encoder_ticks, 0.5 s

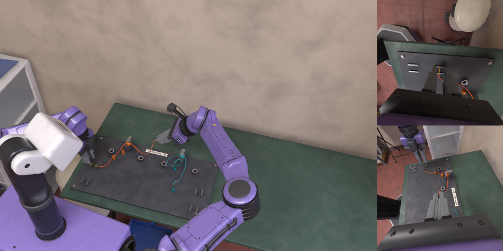R joints 103 35 72 79 125 70 -89, 571 -41 163, -8 70 -71, 99 12 1, 2. L joints 56 57 121 114 39 115 104, 463 216 47, 2 -10 -99, 100 1 2, 18. Torso joints 640. Base. Camera -242 -426 1196, 65 23 -73, 37 -93 4
3225,2441,2866,2946,3474,2848,1036,2,2682,2697,3430,3346,2492,3351,3232,18,640,0,0,2048

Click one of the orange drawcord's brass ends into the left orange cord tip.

3226,2441,2866,2946,3474,2849,1037,0,2811,2639,3442,3311,2657,3309,2650,18,639,0,0,2048
